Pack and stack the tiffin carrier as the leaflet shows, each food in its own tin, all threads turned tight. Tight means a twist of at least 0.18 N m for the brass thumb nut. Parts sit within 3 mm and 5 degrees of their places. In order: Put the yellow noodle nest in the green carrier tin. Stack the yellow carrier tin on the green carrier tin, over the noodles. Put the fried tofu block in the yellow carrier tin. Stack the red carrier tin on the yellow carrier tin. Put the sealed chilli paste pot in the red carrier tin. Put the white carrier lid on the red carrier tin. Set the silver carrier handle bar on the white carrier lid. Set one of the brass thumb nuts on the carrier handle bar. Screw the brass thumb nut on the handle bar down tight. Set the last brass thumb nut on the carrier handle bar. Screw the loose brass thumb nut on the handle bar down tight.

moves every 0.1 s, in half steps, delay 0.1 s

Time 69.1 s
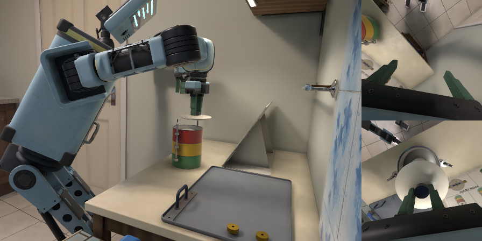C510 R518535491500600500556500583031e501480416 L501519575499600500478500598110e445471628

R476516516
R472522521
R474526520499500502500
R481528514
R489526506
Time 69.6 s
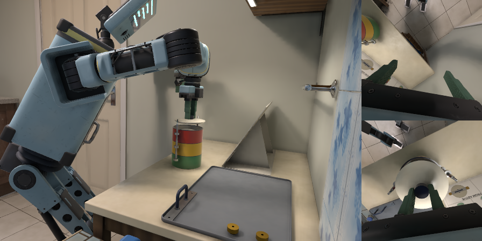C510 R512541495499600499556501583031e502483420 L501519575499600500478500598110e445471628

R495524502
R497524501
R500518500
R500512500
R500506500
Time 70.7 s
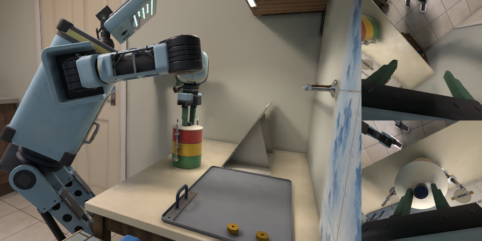C510 R511547496499600500556501583043e503486420 L501519575499600500478500598110e445471628

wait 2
R498478499
R498454499500498500540
R498436488500496500540e488464488
R497434471500496500538
R497452445500494500500
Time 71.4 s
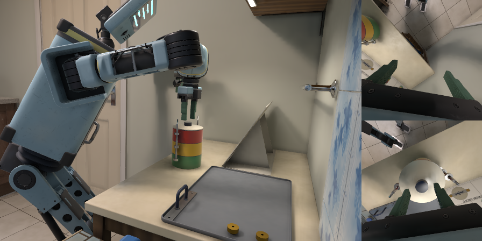C510 R511539495499600500555501583063e502481419 L501519575499600500478500598110e445471628

R498476423500494500500
R496502405500494500500
R495520398500494500500
R495534398500494500500e446526410
R495540403500494500500
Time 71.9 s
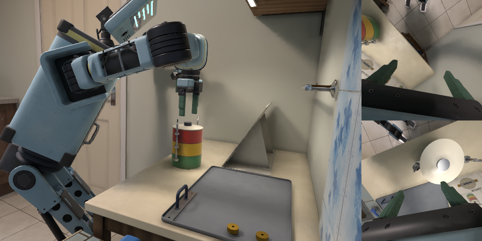C510 R510535471500600500550500586086e489484394 L501519575499600500478500598110e445471628

R496544407
R494550406497496501500
R496550407498494499500
R496552405500496500500
R496552407500496500500
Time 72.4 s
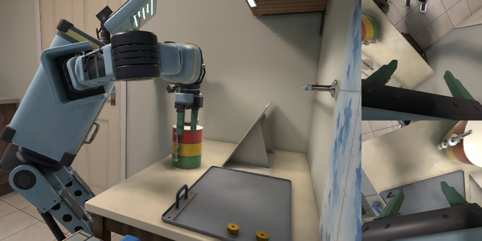C510 R509548445500600500546500589086e472494375 L501519575499600500478500598110e445471628

R494552406500496500500
R495550409500496500500
R495550409500496500500
R496550412498496499500
R495546418498496499500
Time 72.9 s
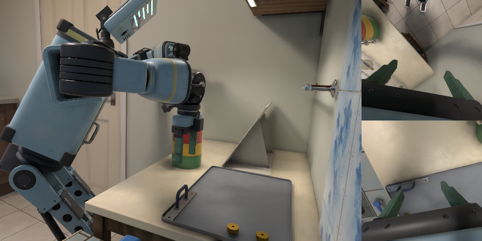C510 R507562420500600500542500591086e452501365 L501519575499600500478500598110e445471628

R497536436
R497524455500498500500
R500512478
R500504494
hold
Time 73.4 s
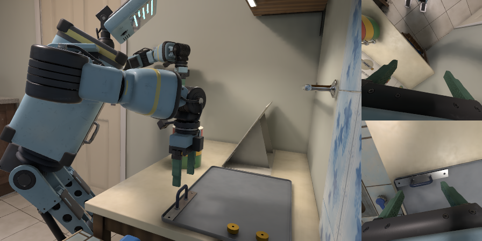C510 R507569407500600500541500591086e445502363 L501519575499600500478500598110e445471628

hold
R500500500
R500502500
R498518499500502500500
R496538498
R496548498
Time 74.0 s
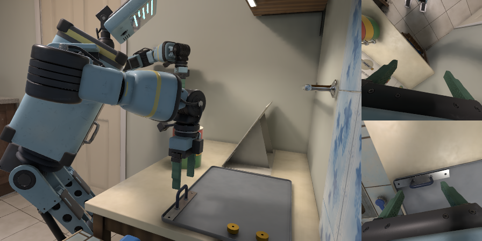C510 R507573407500600500541500591086e446502363 L501519575499600500478500598110e445471628

R498548499
R500546500
R500538500
R500522500
R500506500
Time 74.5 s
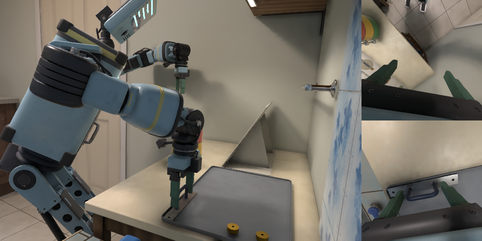C510 R506584407500600500541500591086e448503364 L501519575499600500478500598110e445471628

hold
R499500502500500500460
R500500500500500500460
R500500500500500500460
R500500500500502500460
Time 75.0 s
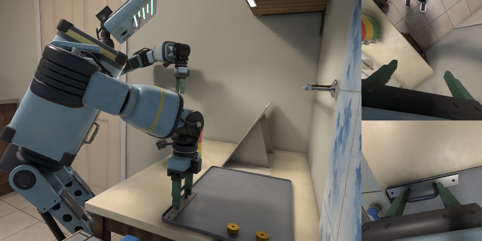C510 R506584407500600500541500591067e448503364 L501519575499600500478500598110e445471628

R500500500500500500490
R500500500500500500490
R500500500500500500490
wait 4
R500480500
R501456503
R503432514500502500500
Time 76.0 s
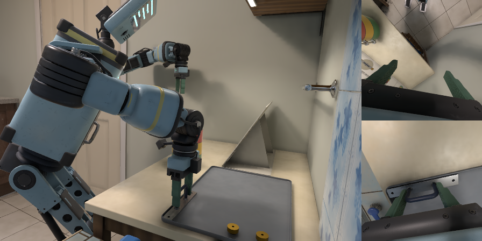C510 R506582407500600500542500591067e448503364 L501519575499600500478500598110e445471628

R504418528500504500500
R506414544500506500500
R508420560500506500500
R508428575
R509436582499504502500
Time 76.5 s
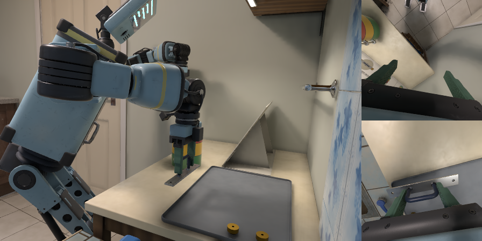C510 R508560418501600500546500589067e454500366 L501519575499600500478500598110e445471628

R511444587500506500500
R510450591500506500500e579476540
R508456594500504500500
R512458596500504500500
R512462596500504500500
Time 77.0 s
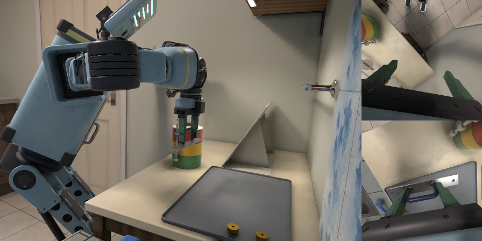C510 R510546443500600499549500587067e475495378 L501519575499600500478500598110e445471628

R511464598500504500500
R510466595502504501500e568470572
R511466598502504501500
R511466598501506498500
R511468598
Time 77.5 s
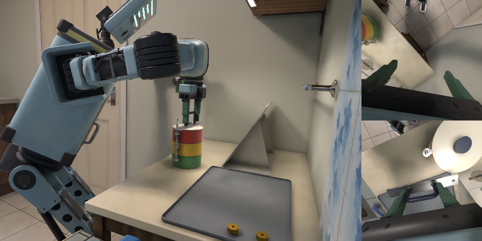C510 R513536469500600499553501585067e493488398 L501519575499600500478500598110e445471628

R511472593500504500500
R509478586500504500500e534476579
R506490568503504499500
R505498545
R502502520500502500500
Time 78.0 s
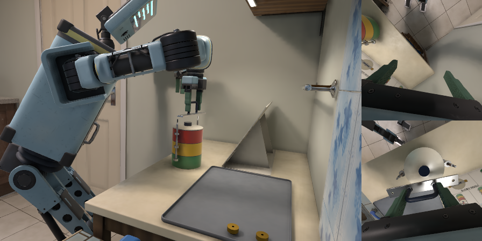C510 R515531490500600500556500583067e501483415 L501519575499600500478500598110e445471628

hold
hold
hold
R492502503
R485504509
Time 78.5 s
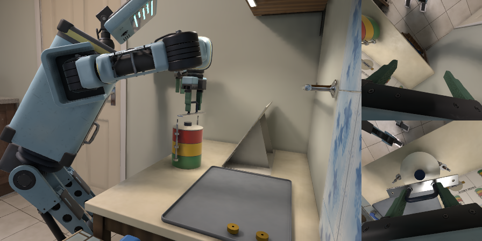C510 R515531493500600500557500582067e502483418 L501519575499600500478500598110e445471628

R484504513501500498500
R484504513
R488506508
R494508504
hold
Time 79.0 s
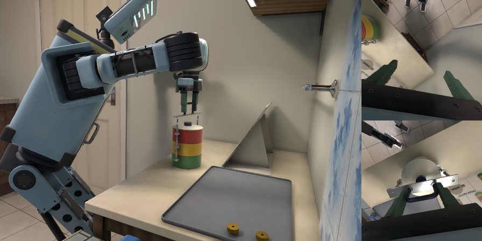C510 R511533495501600500557499582067e503484419 L501519575499600500478500598110e445471628

R500502500
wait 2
R500500500
R500504500
R499508502
R499510502
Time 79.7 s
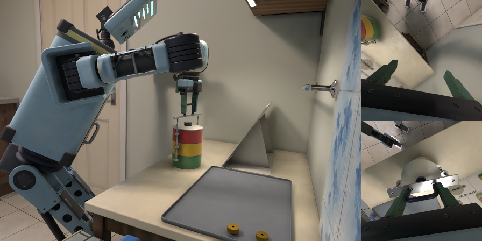C510 R511534496501600500557500582067e503484420 L501519575499600500478500598110e445471628

R500510500
R500510500502498501500
R500510500
R500510500500500500500
R500510500
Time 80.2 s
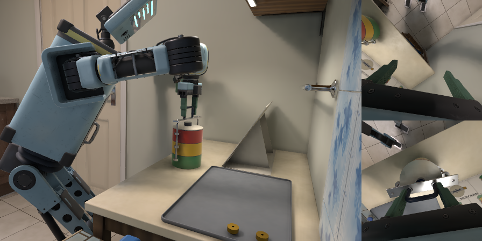C510 R511537496501600501556499583067e503486419 L501519575499600500478500598110e445471628

R500510500
R500510500
hold
hold
hold
R500500500500500500515
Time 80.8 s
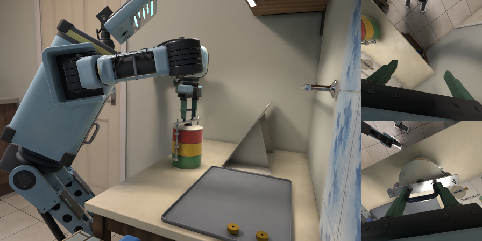C510 R511539496501600500557500582067e503487419 L501519575499600500478500598110e445471628

hold
hold
hold
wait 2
R500476500
R498452499
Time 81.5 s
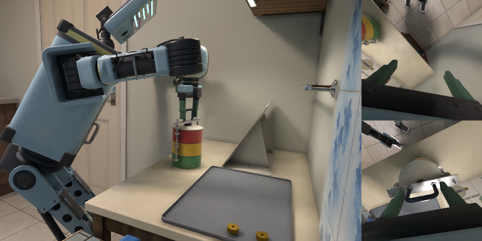C510 R511537496500600500557500582082e503486419 L501519575499600500478500598110e445471628

R498440499e493466501
R501448492500500500460e492468499
R508466471500500500460
R512492444500500500468
R517516418
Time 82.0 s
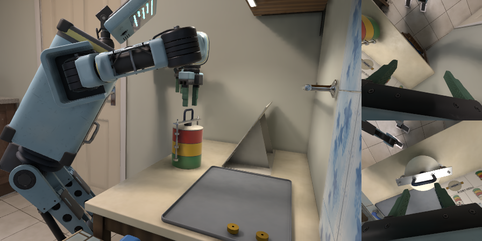C510 R512527491501600500557499582051e501481417 L501519575499600500478500598110e445471628

R520528404
R521538398
R521542403e454526422
R522544401
R521544403
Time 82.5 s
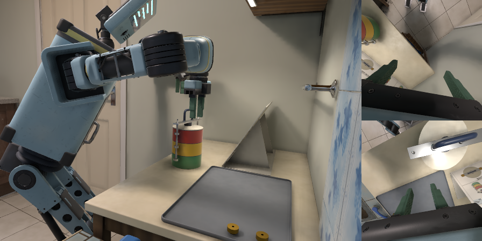C510 R518537463501600500557499582041e489489392 L501519575499600500478500598110e445471628

R521546403
R521548403
R521548403
R521548403
R520548404
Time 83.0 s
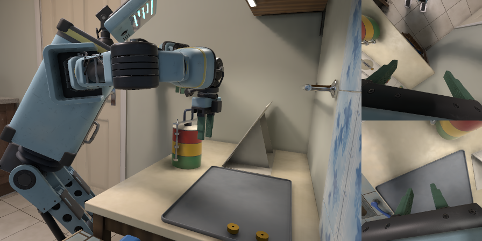C510 R524550436501600500557500582041e475497377 L501519575499600500478500598110e445471628

R520548404
R520548404
R520548404500500500500
R520550404
R521550403
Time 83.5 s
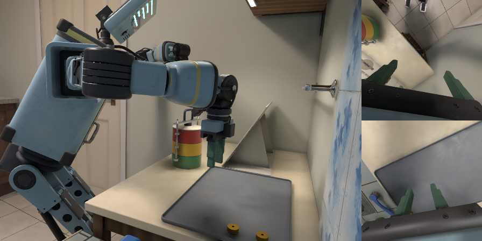C510 R530563410500600500556500583041e464501371 L501519575499600500478500598110e445471628

R520548404e484504491
R520548404e493500495
R522546407
R518544414
R515536433
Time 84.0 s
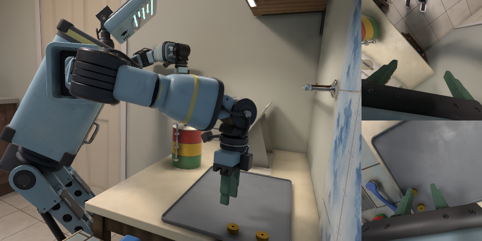C510 R535576385500600500556500583041e462503370 L501519575499600500478500598110e445471628

R510524454
R506510476
hold
hold
hold
R496516500
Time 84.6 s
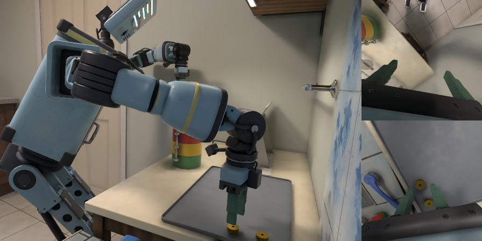C510 R537579379500600500556500583041e463504370 L501519575499600500478500598110e445471628

R492532499
R492538499
R498532499
R500520500
hold
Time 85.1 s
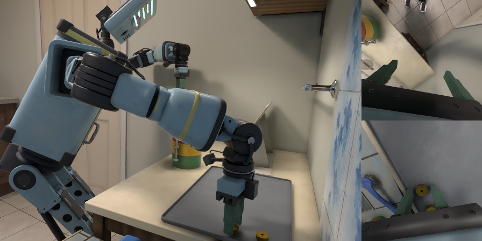C510 R536586378500600500556500583041e464505370 L501519575499600500478500598110e445471628

hold
R500498500499500502460
hold
hold
hold
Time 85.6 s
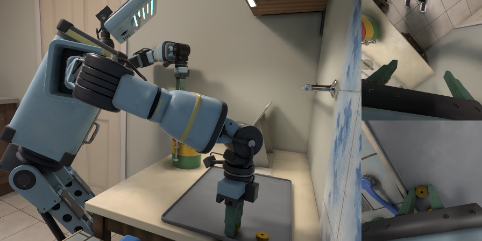C510 R536587378499600499557501582026e464505371 L501519575499600500478500598110e445471628

hold
hold
R501482503
R502464510
R507456531
R507458555
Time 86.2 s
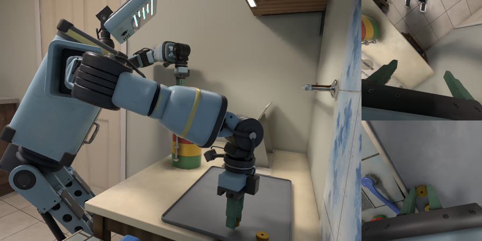C510 R536580381500600499557501582025e464504370 L501519575499600500478500598110e445471628

R511456576
R512456590
R513458594e532486518
R513460594
R514460597
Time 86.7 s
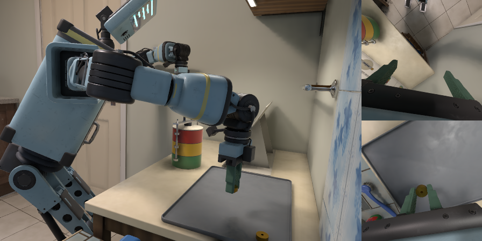C510 R539569405500600499557501582025e471501374 L501519575499600500478500598110e445471628

R512462596
R513462594
R512462596
R508460599e544484540
R503460597e546482545
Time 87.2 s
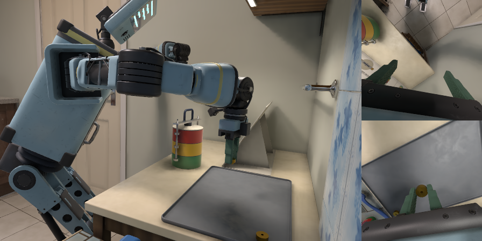C510 R542559431500600499557501582025e483499384 L501519575499600500478500598110e445471628

R498460597e543482546
R494462597e541484547
R490460596e536478548
R486460596
R480462594
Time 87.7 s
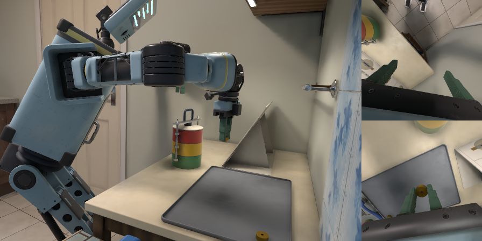C510 R540548457500600500557500582025e493493397 L501519575499600500478500598110e445471628

R477464592
R473460595
R471460594e529474564
R470460592e525470565
R470462592e522476566
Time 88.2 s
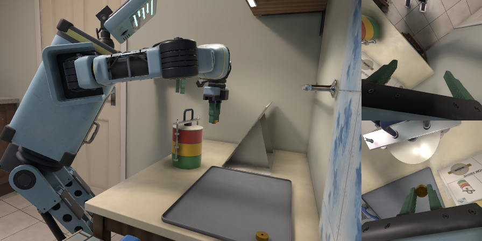C510 R533537482500600500557501582025e501488413 L501519575499600500478500598110e445471628

R469466595501500498500e521476574
R470472593
R472482588
R475498576
R485514550
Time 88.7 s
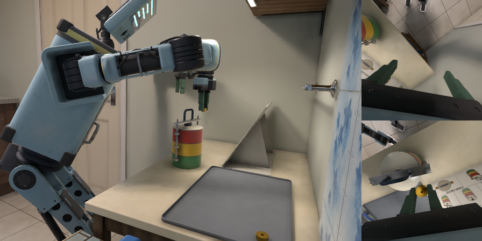C510 R525531506500600500557500582025e505483433 L501519575499600500478500598110e445471628

R493522527
R498518510
hold
R498500499
hold
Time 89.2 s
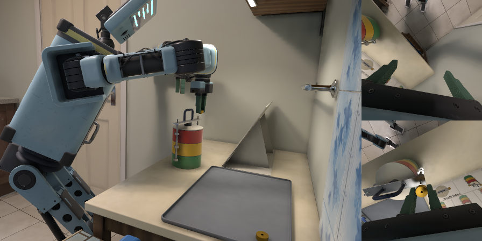C510 R524535510500600500557500582025e506485436 L501519575499600500478500598110e445471628

hold
R497502501
R494504504
R493504506
R493504506499500502500
R494508504
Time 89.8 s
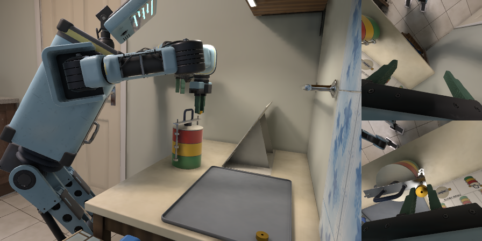C510 R523535511500600500557500582025e506485436 L501519575499600500478500598110e445471628

R495510502
R497510501
R500508500
R500508500
R500510500e500500500
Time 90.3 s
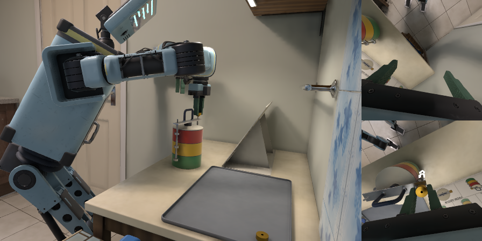C510 R522538511499600500557501582025e507487437 L501519575499600500478500598110e445471628

R500510500e500500500
R500510500
R501512498
R501510498
R500500500
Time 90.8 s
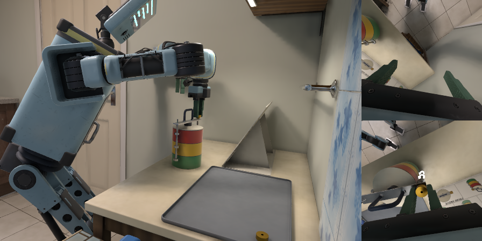C510 R522540512500600500557500582025e507487436 L500519575499600500478500598110e445471628

hold
hold
hold
hold
hold
R501500498498546499500
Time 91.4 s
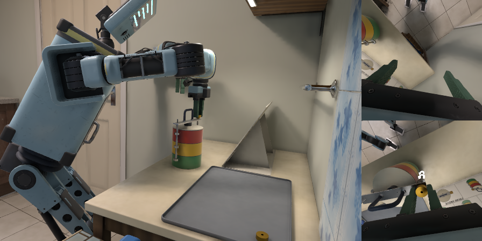C510 R522540512500600500557500582025e507487437 L501519575499600500478500598110e445471628

R501502498498592499500
R501502498498608499500e498490499
R501502498498596499510
R501502498500524500509
R500502500500442500500e500500500
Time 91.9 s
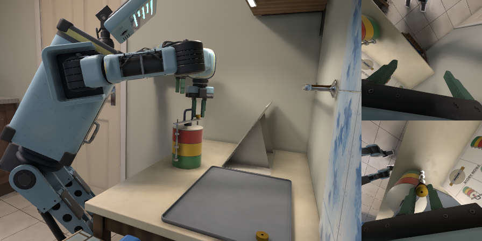C510 R522540511500600500596500528034e506486436 L501519575499600500478500598110e445471628

R500500500500402500500
R499498502500396500500
R500500500501396503500
R500500500501396503500e501508498
R500500500500396500500
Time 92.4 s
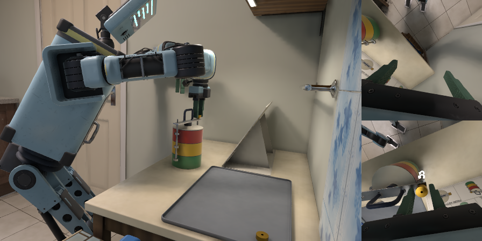C510 R522540511499600500534500594034e507488436 L501519575499600500478500598110e445471628

R500498500500396500500
R498500499501394503500e501504503
R500502500501396503500
R500500500502396501500
R500500500500396500500
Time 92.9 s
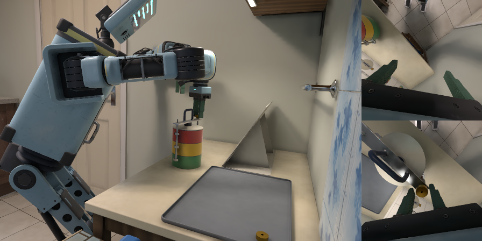C510 R522540511499600500449500586034e507490437 L501519575499600500478500598110e445471628

R500500500500396500500e500502500
R500500500502396501500
R500500500502396501500
R500502500500396500500
R500500500500394500500e501504503
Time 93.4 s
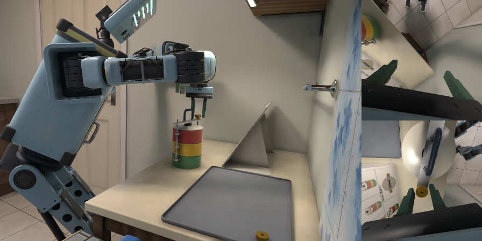C510 R522540511500600500400500497034e507493437 L501519575499600500478500598110e445471628

R500500500502396501500
R500500500502396501500e500500500
R500500500500396500500
R500498500500396500500
R500502500501396503500
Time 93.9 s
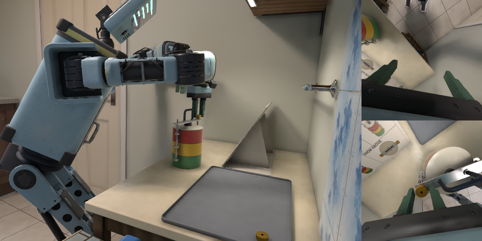C510 R522540511500600500446500416034e507494437 L501519575499600500478500598110e445471628

R500500500501396503500e500500500
R500500500500396500500
R500498500501394498500
R500500500502396501500
R500502500501396503500e500500500
